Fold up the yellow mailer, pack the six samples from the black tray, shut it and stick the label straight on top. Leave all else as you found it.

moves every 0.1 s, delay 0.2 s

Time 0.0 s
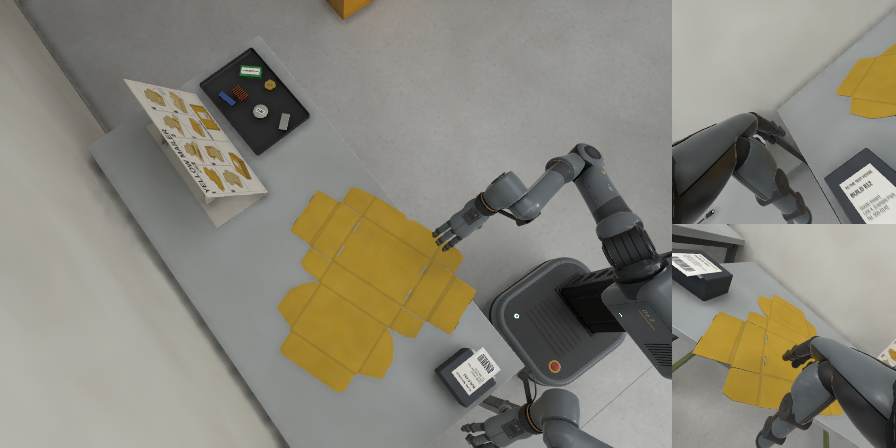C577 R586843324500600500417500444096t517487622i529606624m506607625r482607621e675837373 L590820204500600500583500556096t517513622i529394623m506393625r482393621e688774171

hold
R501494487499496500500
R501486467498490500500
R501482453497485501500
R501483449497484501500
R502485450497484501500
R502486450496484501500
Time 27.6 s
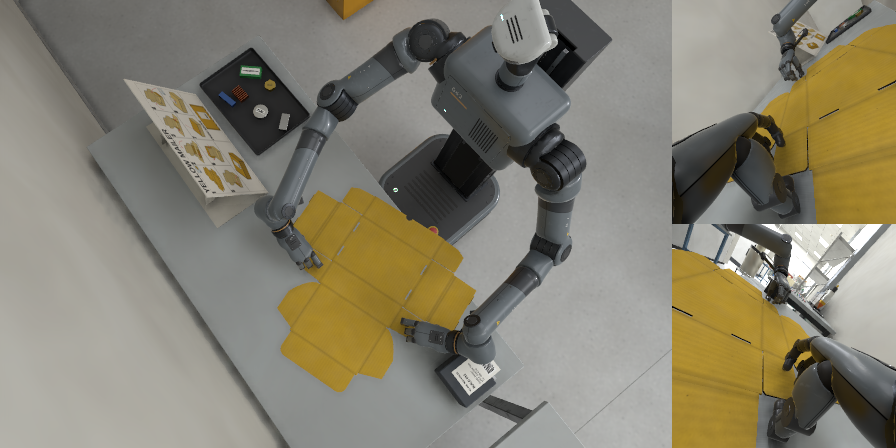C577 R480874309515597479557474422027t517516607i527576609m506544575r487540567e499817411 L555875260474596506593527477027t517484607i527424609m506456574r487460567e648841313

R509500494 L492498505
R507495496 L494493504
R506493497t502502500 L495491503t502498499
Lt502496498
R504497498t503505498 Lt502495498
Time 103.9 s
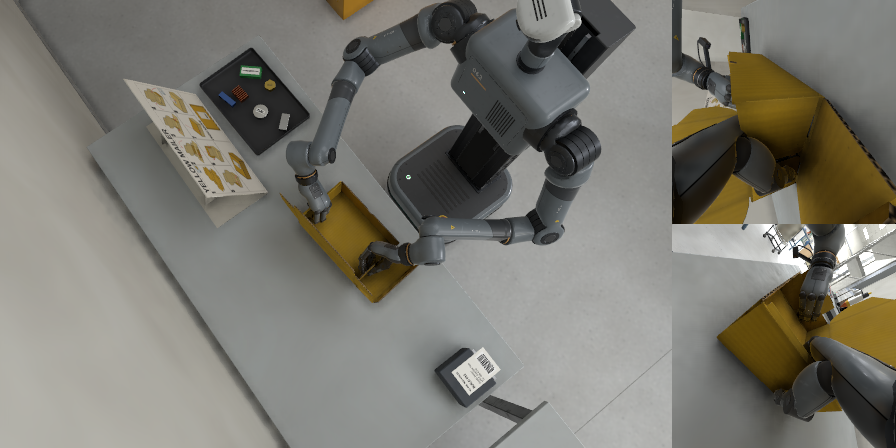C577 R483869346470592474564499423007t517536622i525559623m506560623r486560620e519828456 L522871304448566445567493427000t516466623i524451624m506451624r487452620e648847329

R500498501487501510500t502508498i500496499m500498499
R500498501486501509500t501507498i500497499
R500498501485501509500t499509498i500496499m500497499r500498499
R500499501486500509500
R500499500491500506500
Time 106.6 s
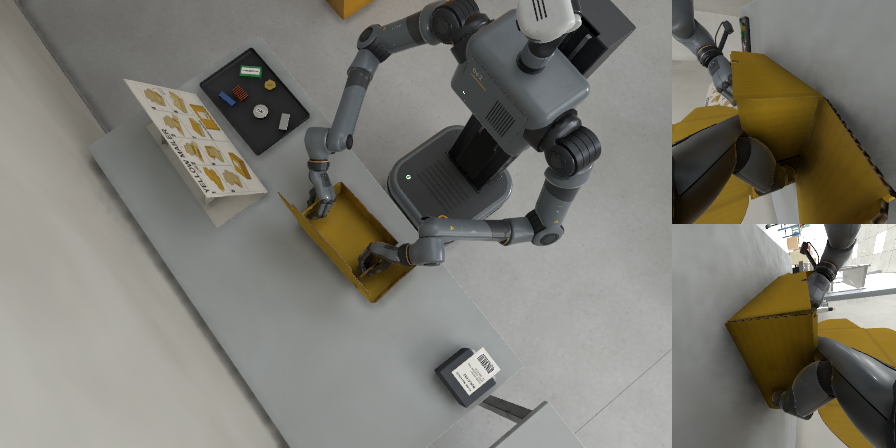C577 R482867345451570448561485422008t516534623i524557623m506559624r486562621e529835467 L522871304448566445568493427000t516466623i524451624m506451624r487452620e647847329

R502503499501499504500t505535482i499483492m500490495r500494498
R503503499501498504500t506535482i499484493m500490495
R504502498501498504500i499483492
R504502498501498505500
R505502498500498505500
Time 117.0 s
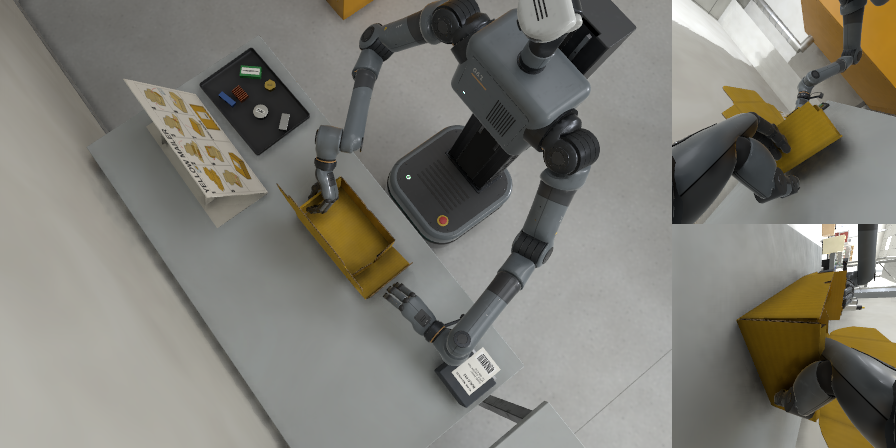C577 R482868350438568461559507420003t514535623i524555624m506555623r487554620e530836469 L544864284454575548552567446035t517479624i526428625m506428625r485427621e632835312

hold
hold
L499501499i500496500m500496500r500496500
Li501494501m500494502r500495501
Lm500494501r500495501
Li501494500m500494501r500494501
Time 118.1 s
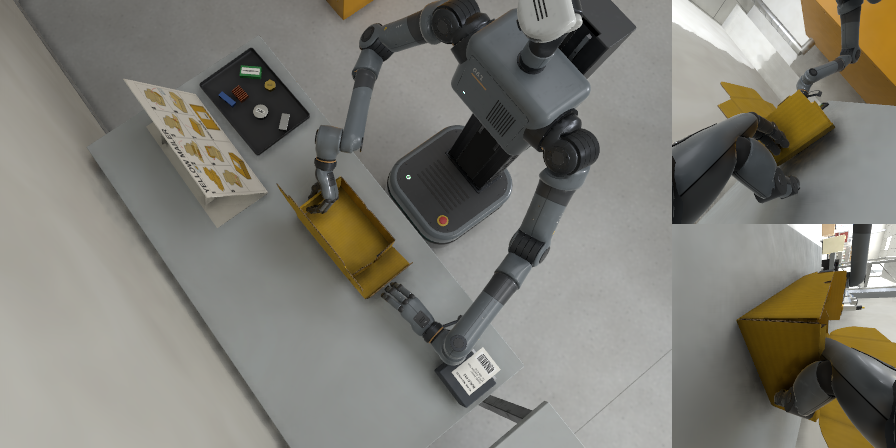C577 R482868350438568461559507420003t514535623i524555624m506555623r487554620e530836469 L544867284453574548552567447047t517479624i527416625m506416627r484416622e631835312

Li501494500m500494500r499494500
Li501494499m500494500r499494500
Li501494499m500494500r499494499
Li501494499m500494500r499494499
Li501494499m500494500r499494499
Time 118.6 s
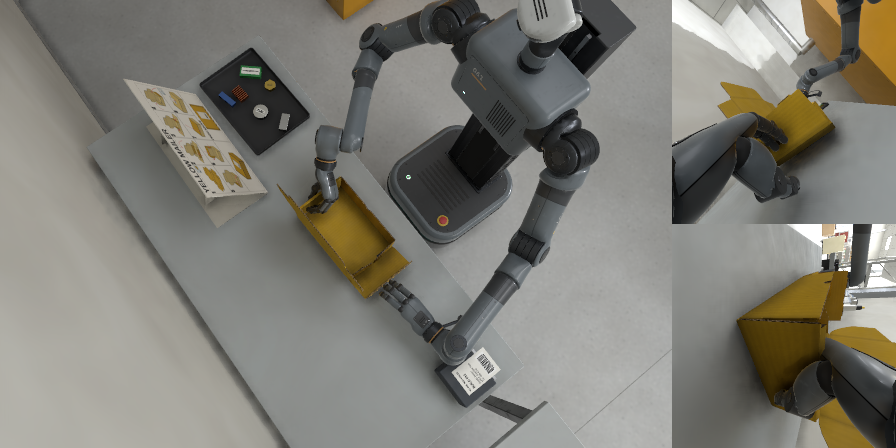C577 R482868350438568461559507420003t514535623i524555624m506555623r487554620e530836469 L544867284453574548552567447057t517479624i528406625m506406628r483406622e631835312

Li501494499m500494500r499494499
Li501494499m500494499r499494499
Li501494499m500494499r499494499
Li501494498m500494499r499494499
Li501494498m500494499r499494498
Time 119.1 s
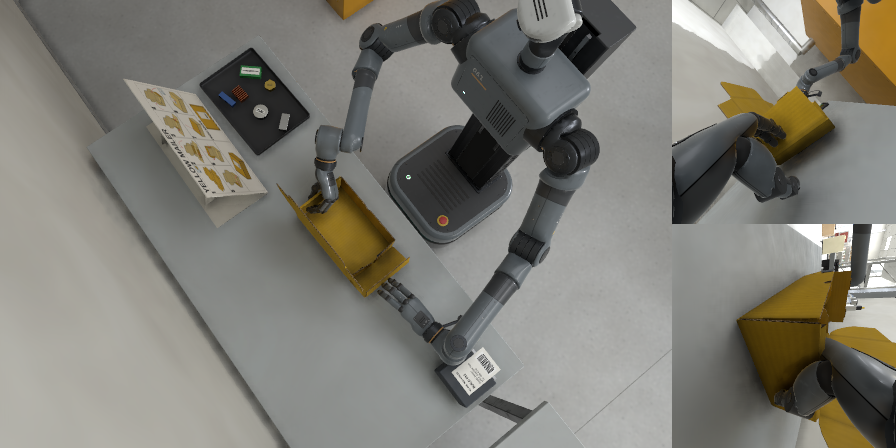C577 R482868350438568461559507420003t514535623i524555624m506555623r487554620e530836469 L544867284453574548552567447066t517479624i529397624m506396627r482397620e631835312

Li501495498m500494499r499494498
Li501495498m500494499r499494498
Li501495498m500494499r499494498
Rt506537481i498481490m500491495 Li501495497m500494498r499495498
Li501495498m500494498r499495498
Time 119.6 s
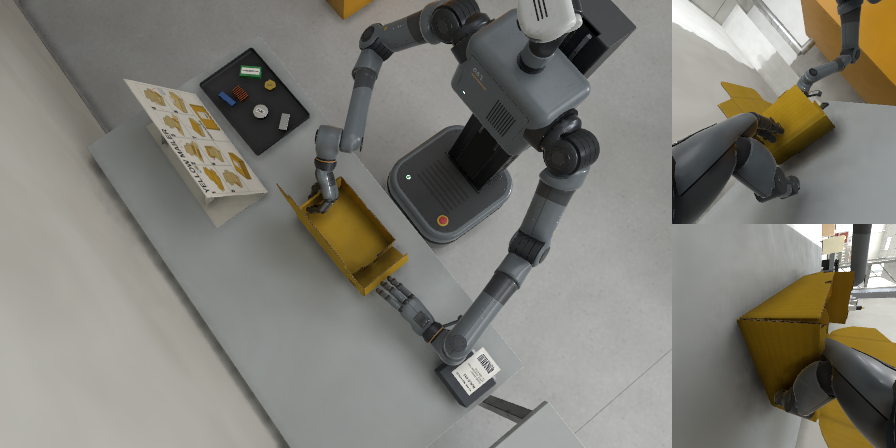C577 R482868350438568461559507420003t514535623i524555624m506555623r487554620e530836469 L544867284453574548552567447075t517479624i530388620m506388626r481387618e631835312

Li501495497m500494498r499495497
Li501495497m500494498r499495497
Li500498499m500494498r499495497
Li500498499m500494498r499495497
Li500498499m500494498r500495497
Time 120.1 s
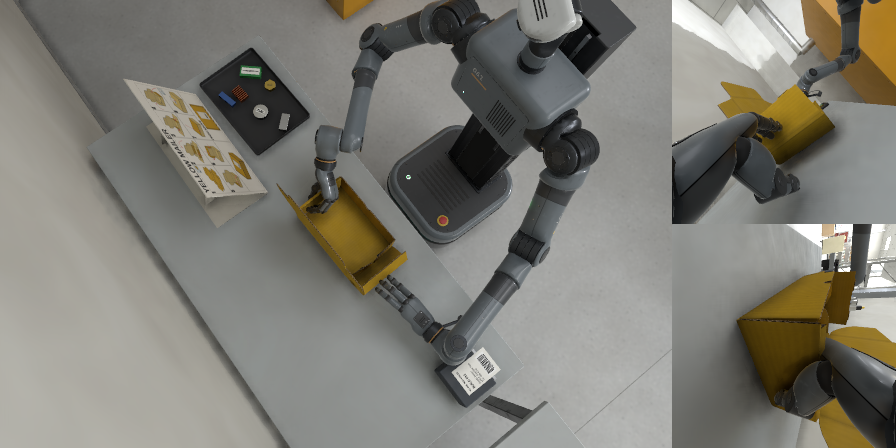C577 R482868350438568461559507420003t513535623i524554623m506554623r487554620e530836469 L544867284453574548552567447082t517479624i530382618m506379623r481379614e631835312

Li500498499m500494497
Lm500494497r500498499
Li500498499m500494497
L497500503i500498499m500495497r500499500
L491499511i500498499m500495497r500499500
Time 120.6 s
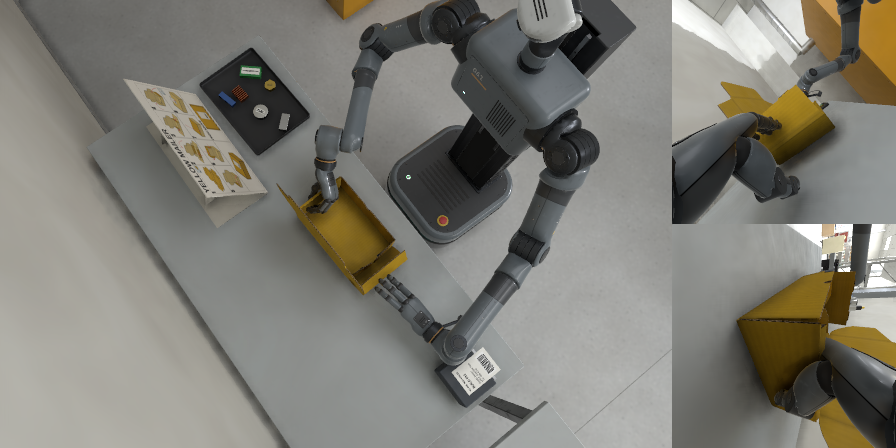C577 R482868350438568461559507420003t513535623i524554623m506554623r487554620e530836469 L544867284453574548552567447089t517479624i531379616m506370620r480373610e631835312

L486499518i500498499r500498499
L485499520i500498499m500497498r500498499
L486499518i500498499m500498498r500498499
L487500516501500500500i500498499m500498498r500498499
L488500514i500498499m500498498r500498499
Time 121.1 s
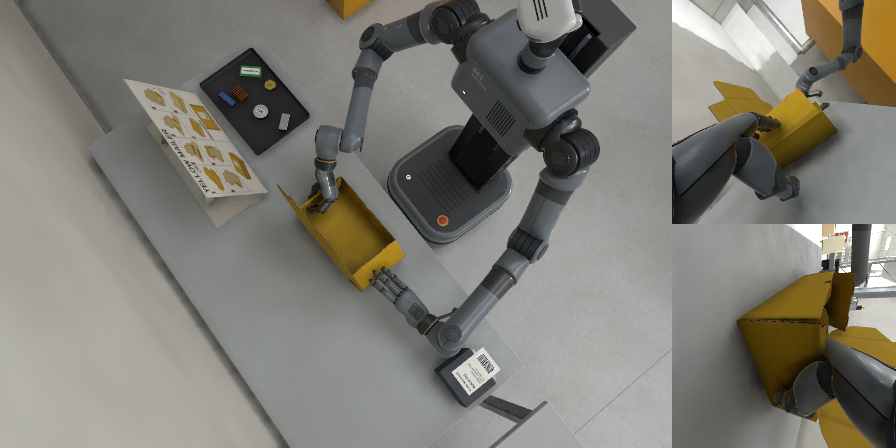C577 R482868350438568461559507420003t513535623i524554623m506554623r487554620e530836469 L539866291453574548552567447093t517479624i531376614m506363616r480370609e631839316

L489497512i500498499m500498498r500498499
L489493512i500498499
L488487512i500498499
L488483513i500498499
L487482515
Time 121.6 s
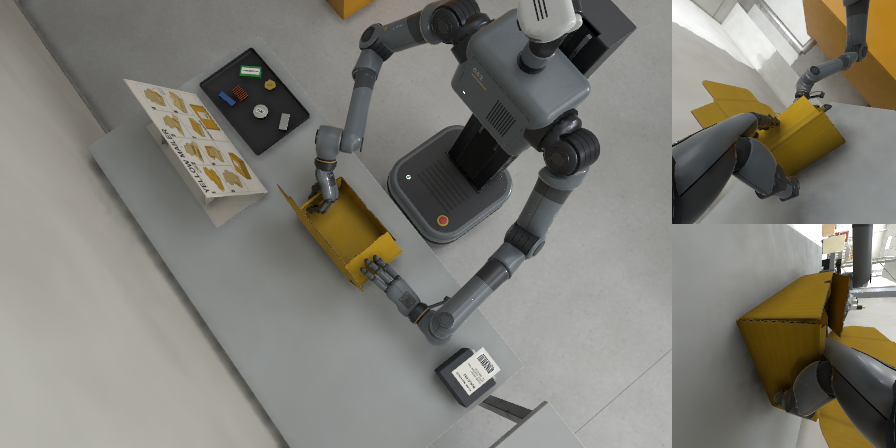C577 R482868350438568461559508420003t513535623i524554623m506554623r487554620e530836469 L533863298453574548552567447096t517479624i531373612m506361613r479367608e630841319

L487484516500501500500i500498498
L486487516500503500500
L486491515500504501500i500498498
L487495514500504501500i500498498
L490499511500503500500i500498498
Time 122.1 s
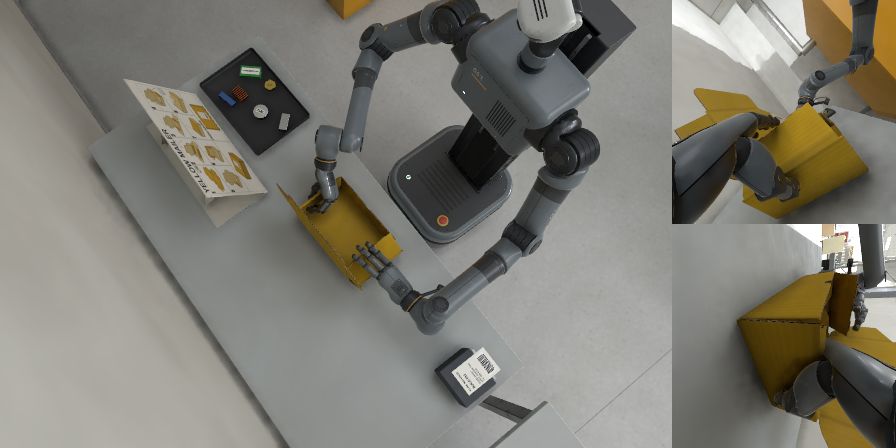C577 R482868351438568461559507420003t513535623i524554623m506554623r487554620e530836469 L527855307455574549550567445096t517481624i531373612m506361613r479367608e628841320

L494500506i500498498
Li500498498
hold
Li500498498
Li499505503m500505503r501505504
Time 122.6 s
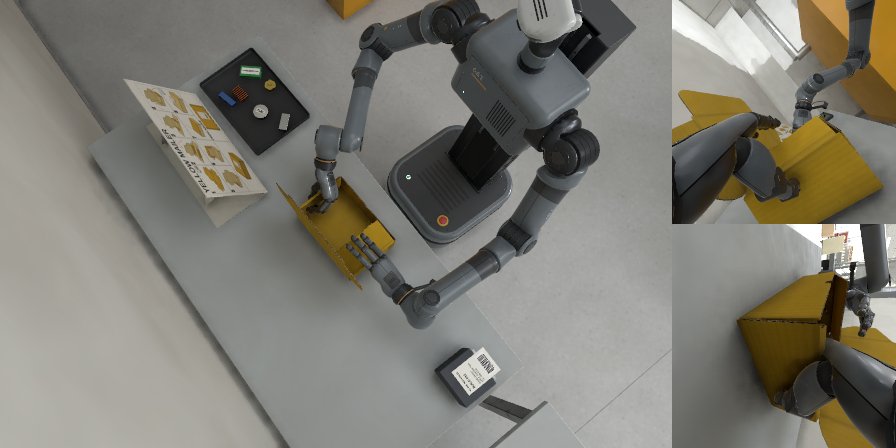C577 R482868351438568461559507420003t513535623i524554623m506554623r487554620e530836469 L524854310456574551548567443096t517481624i531376614m506361613r479367608e626841320

Lm500505504
Li499505503m500505504r501505504
Li499505503m500505504r501505503
Li499505502m500505503r501505503
Li499505502m500506503r501505503
Li499505502m500506503r501505503
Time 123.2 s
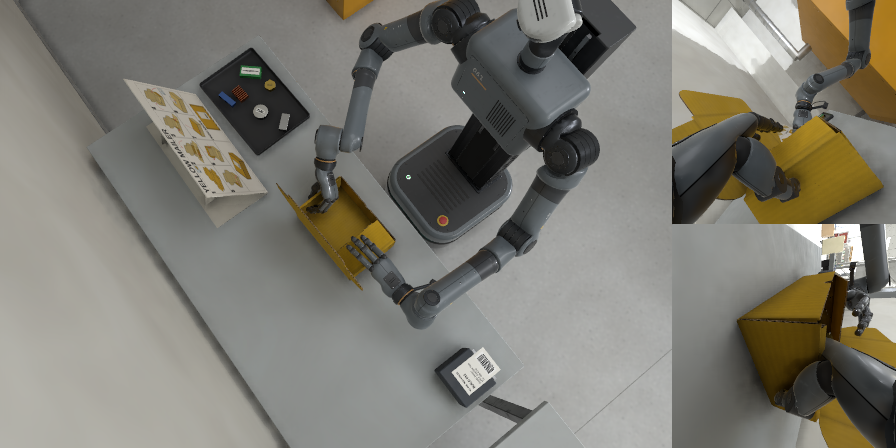C577 R482868351438568461559507420003t513535623i524554623m506554623r487554620e530836469 L524854310456574551548567443088t517481624i530386620m506368619r480375613e626841321

Li499506502m500506503r501505503
Rt507536482 Li499506502m500506503r501505503
Li499506502m500506503r501505503
Li499506502m500506503r501506502
Li499506501m500506502r501506502
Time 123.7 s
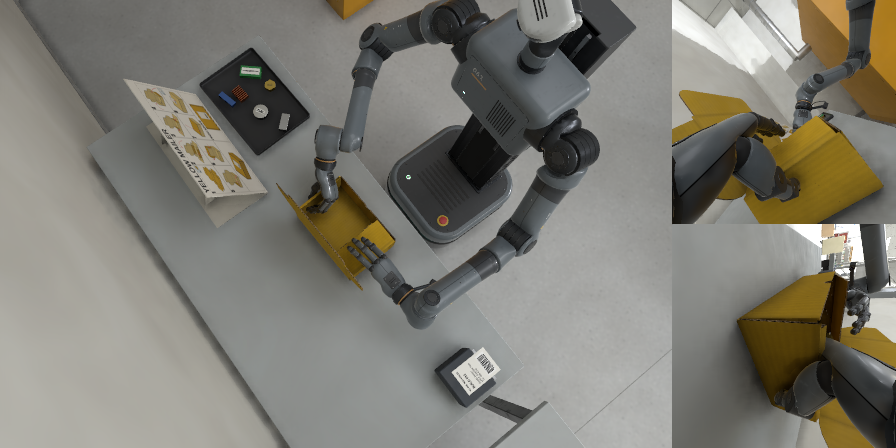C577 R482868351438568460559507420003t513535623i524554623m506554623r487554620e530836469 L524854310456574551548567443078t517481624i529395623m506377623r481383618e626841321

Li499506501m500506502r501506502
L498501501499500499500i499506501m500506502r501506502
L497501502495500495500i499506501m500506502r501506502
L496502503490500491500i499506501m500506502r501506502
L495502504488500490500i499506501m500506502r501506502
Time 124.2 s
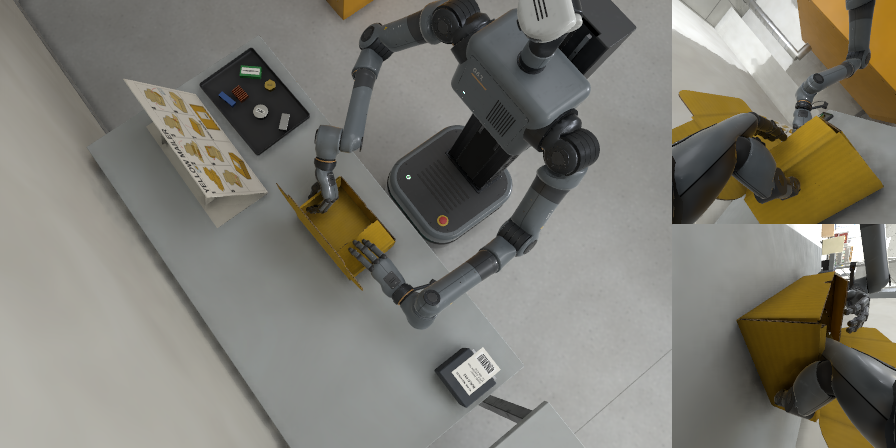C577 R482868351438568461559507420003t513535623i524554623m506554623r487554620e530836469 L524854311457576549549565442068t517481624i528405626m506387627r482392622e626840320

L495503504487500491500i499506500m500506501r501506501
L495503503487500491500i499506500m500506501r501506501
L496503503486499492500i499506500m500506501r501506501
L496504503485499494500i499506500m500506501r501506501
L496505503485499495500i499506500m500506501r501506501
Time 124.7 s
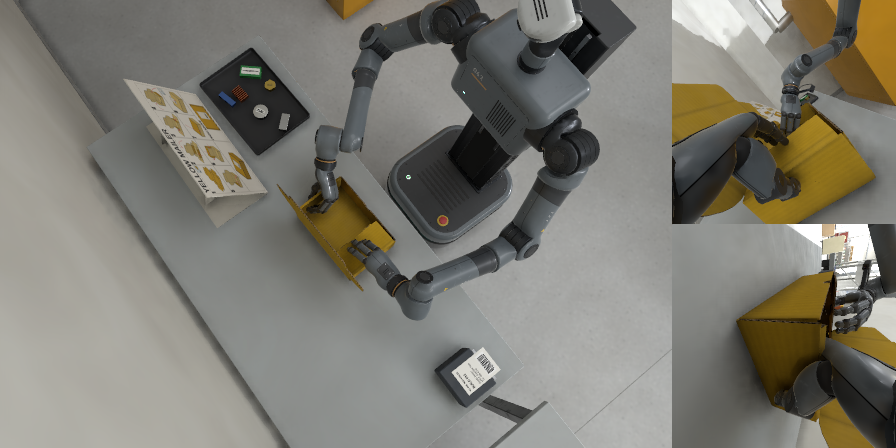C577 R482868350438568461559507420003t513535623i524554623m506554623r487554620e530836469 L523856311472591529559540430060t517482624i527414626m506397629r483402624e626838316

L495505502485499497500i499506500m500506501r501506501
L495506502486499499500i499506500m500506501r501506500
L496507502485498501500
L497507501486498502500
L497504500492499501500
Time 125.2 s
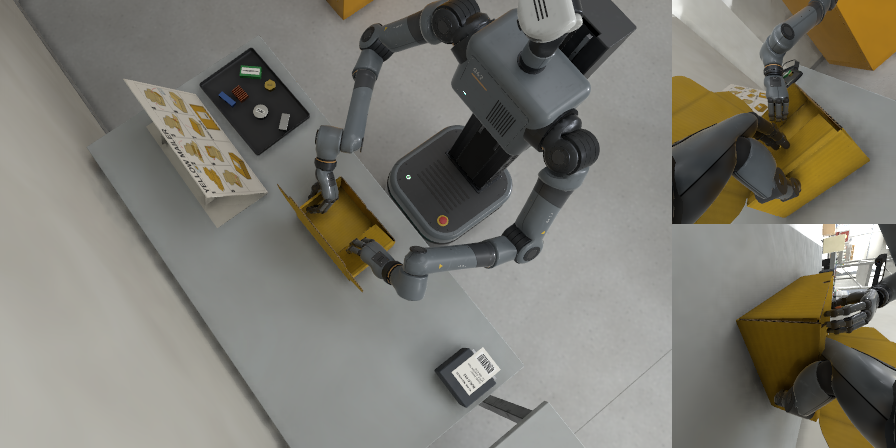C577 R482868351438568461559508419003t513535623i524554623m506554623r487554620e530836469 L522858312477597502562516423052t517482624i526421626m506406631r484412625e628837315

hold
L498502500
hold
L498504499500500499500t500499499i499509498m500487494r499489496
L496510497499500496500t500495499i499512498m500488494r499494496
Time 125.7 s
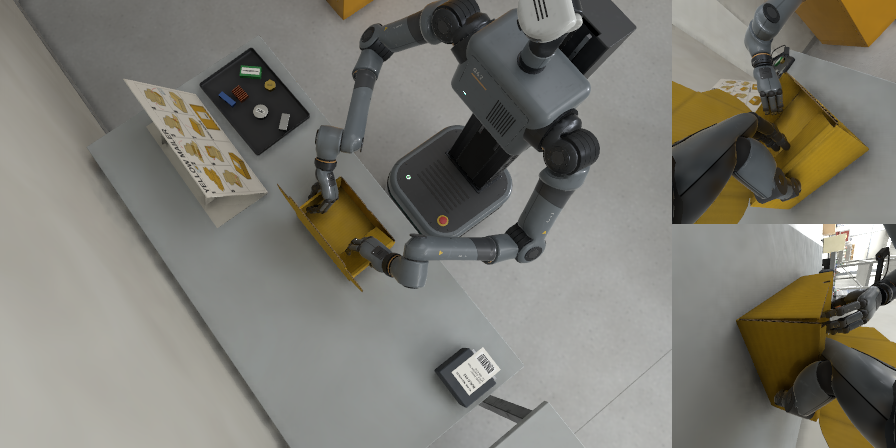C577 R482868351438568461559508419003t513535623i524554623m506554623r487554620e530836469 L521859311475596491563509423051t517482624i526422626m506407631r484413625e629838315

L494515495497499494500t500490498i499512497m500493495r500503497
L493517494497499495500t501488498i499507499r501511499
L493518495498499496500t501488498m500501500r501510500
L493519495i500503500m500501500
L494517496i500504499m500502500r500503500
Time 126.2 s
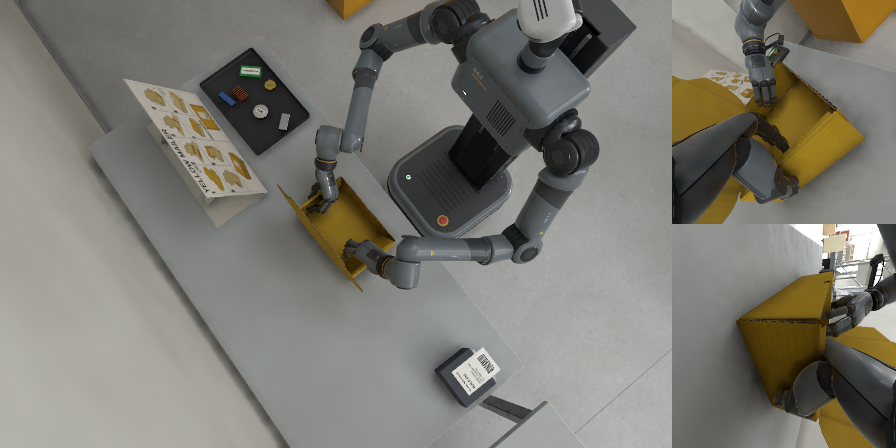C577 R482868351438568461559508419003t513535623i524554623m506554623r487554620e530836468 L519866309483598487565501424046t517477623i525433624m506397625r484416621e625836315

L496511498r500502500
L497505500t500491498i500504499m500502500r500502500
hold
Li500504500
Lt501486497i500507499m500502500
Lt502473491i499514496m500507500
L498503500t503465486i499519493m500509500
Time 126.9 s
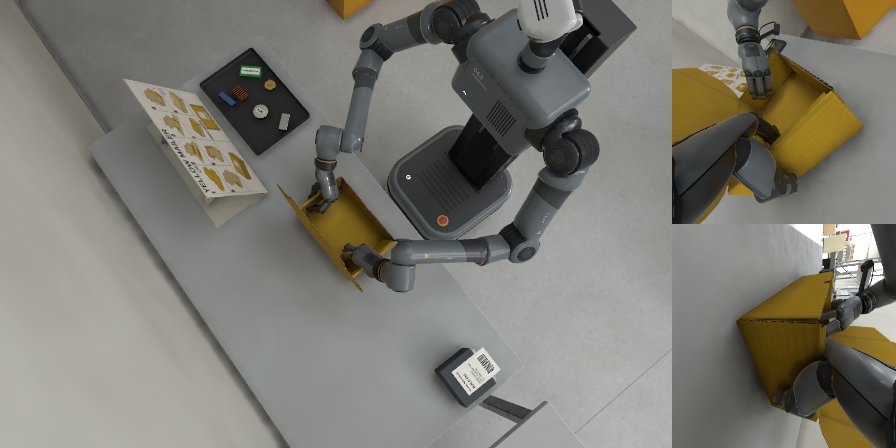C577 R482868351438568461559508419003t513535623i524554623m506554623r487554620e530836468 L518870308483598487565501424042t517475622i525434624m506400625r484420621e624836315

hold
L498503501t504465485i498523492m500507500r500504500
Lt505465486i498524492r500505500
L499503501m500504500
hold
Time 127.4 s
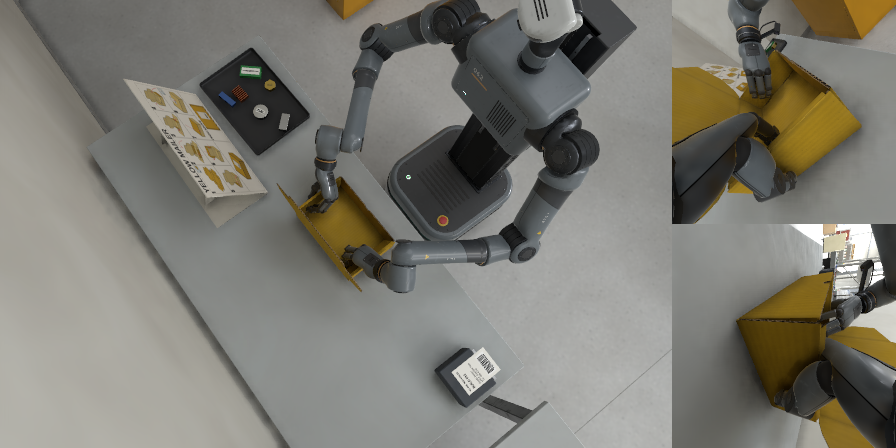C577 R481868351438568462558508419003t513535623i524554623m506554623r487554620e530836469 L519870307483598487565501424032t516471622i525435624m506411625r485422621e624836315

hold
L498503502
L498503502
Lt504470486i499518493
Lt505468485i499518494m500506499r500502500
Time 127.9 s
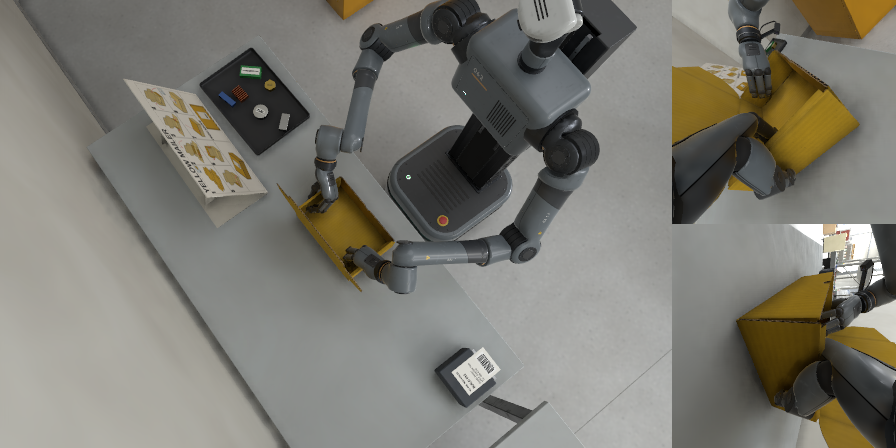C577 R481868351438568462558508419003t513535623i524554623m506554623r487554620e530836469 L519870306483598487565501424022t516467622i525441624m506414625r485425621e625836315

Lr501506500
hold
Lt505468484i498519492
Li498519491
L497502503499501502500t505473487i499516492m500498500
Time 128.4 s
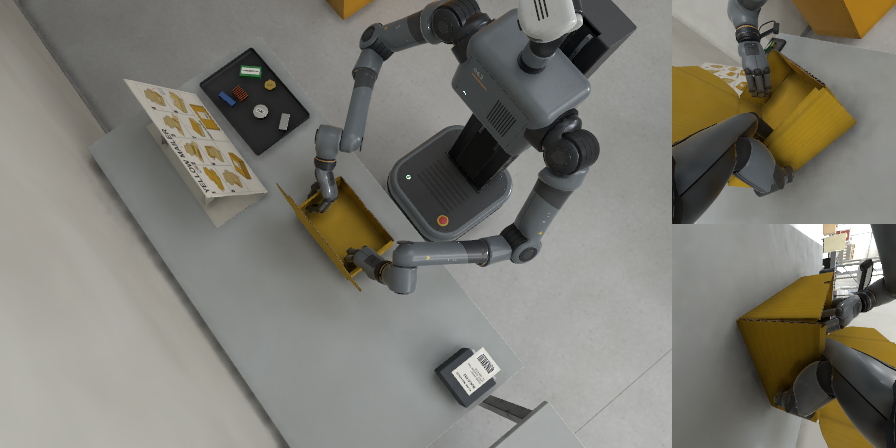C577 R481868351438568462558508419003t513534623i524554623m506554623r487553620e530836469 L519870306484598487565501424015t516464622i524445624m506420624r485430621e625836315

L497501503495501506500t504479491i499512494m500496500
L498500503491501511500t503483493i499510496m500495500
R501508499 L499500503489500513500t502486495i499508497m500495500
L500499503489500514500t502488496i500506498
L499498502490501514500t502490497m500497500
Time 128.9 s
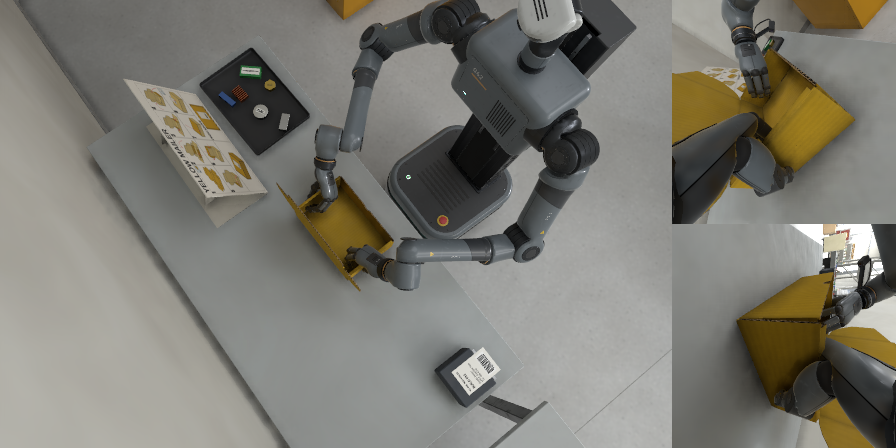C577 R481868351438568462558508419003t513534623i524554623m506554623r487553620e530836469 L519870306473594479565501424018t516465622i524445624m506415624r485431621e631839317

L499498501491500514500t502490497i500505498
L499497501492500515500t501491498i500504499
L500497500493500515500t501490497m500499501
L500497499493500516500
R502508498 L500497499494499514500t501489497i500506499m500501500r500502500
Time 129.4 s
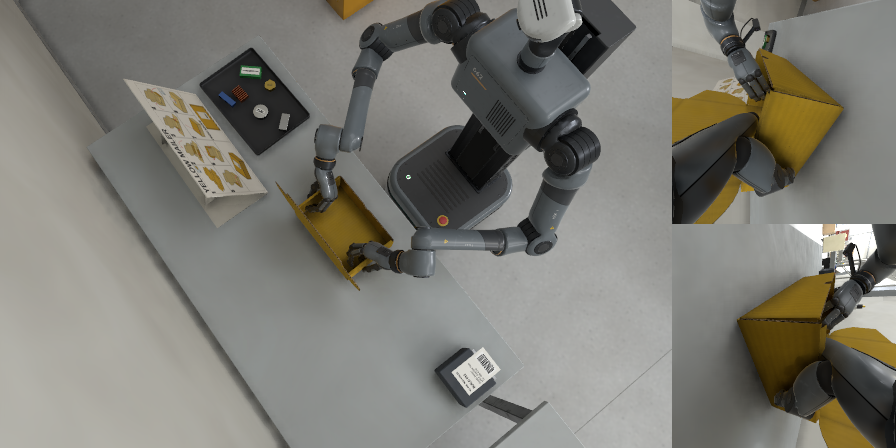C577 R481868351438568461559508419003t513534623i524554623m506554623r487553620e530836469 L519869307450579464564506424021t516466623i524445624m506412624r485431621e643844323

L500498500497500508500t500489497
R500508500 L498500501i500505498
hold
Lt499490497
L499500500500500502500
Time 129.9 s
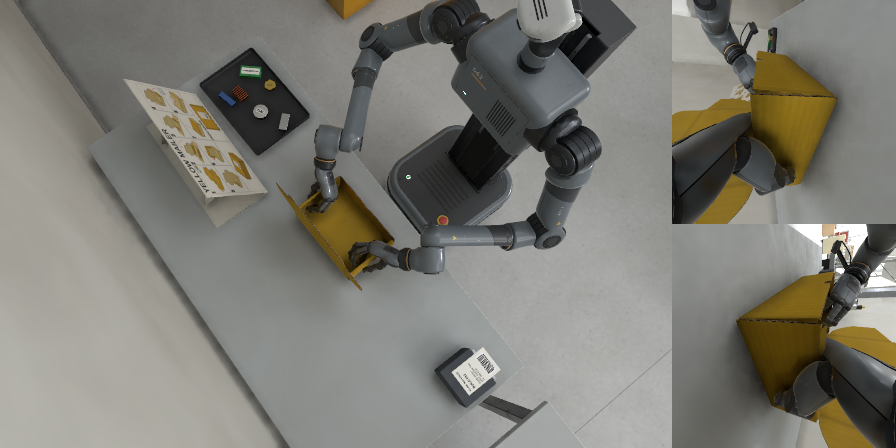C577 R481868351438568461559508420003t513534623i524554623m506554623r487553620e530836469 L519867306440569460564511424021t517466623i524445625m506412624r486433621e647845326

L499501500502500504500t499489496
R501508499 L499503499503501504500
L499505499502501503500t499490497i500504499
L499508499t500489497
L499510500t500490497
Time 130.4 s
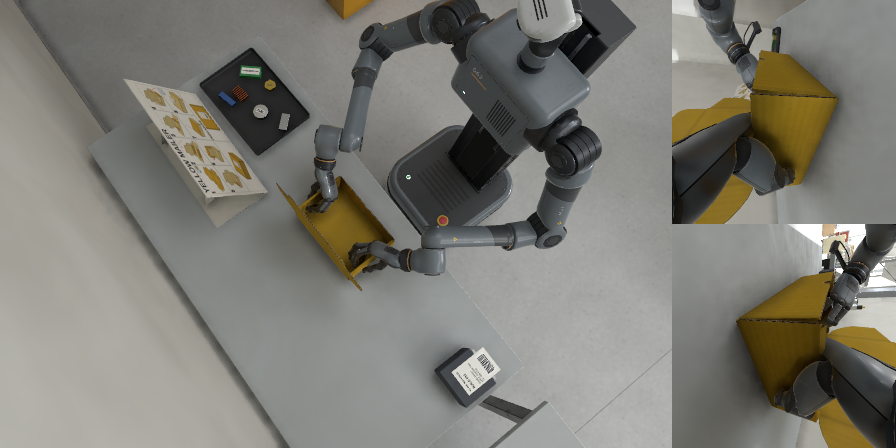C577 R481868351438568461559508420003t513534623i524554623m506554623r487553620e530836469 L519868306438568462564516425021t516466623i524445624m506412624r486433621e648845327

L499513500
hold
Lt503491497i499507497
hold
Rt508537481i499482491m500492496
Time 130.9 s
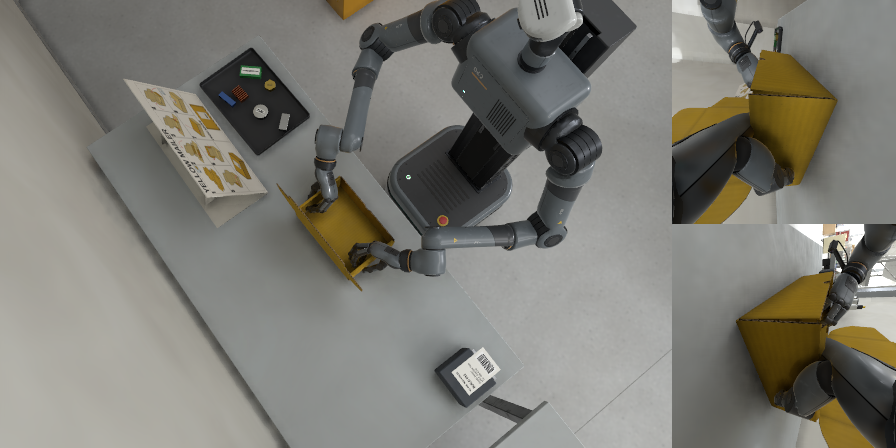C577 R481868351438568461559508419003t513534623i524554623m506554623r487553620e530836468 L519868306438569462564517425020t515466623i524446624m506412624r486433621e648846327

L499512499
L499514499
L499515499
hold
hold
hold
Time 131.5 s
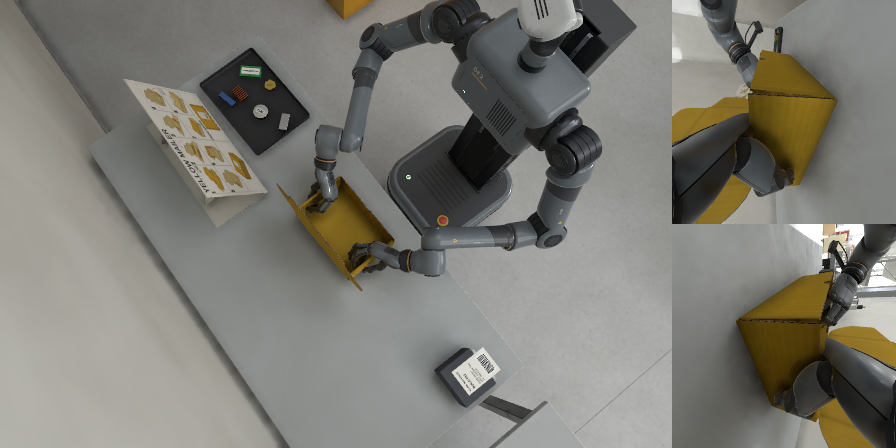C577 R481868351438568461559508419003t514534623i524554623m506554623r487554620e530836468 L519869306438569462564517425021t515466623i524446624m506412624r486433621e648845326

Lt504481494i499511496m500503500
L499514499498501501500t506469486i499517492m500507499
L499514499495501499500t507465483i498520490m500508499
L498515500492502496500t507465482i498522489m500507499r500501500
L498515501490502495500t507465483
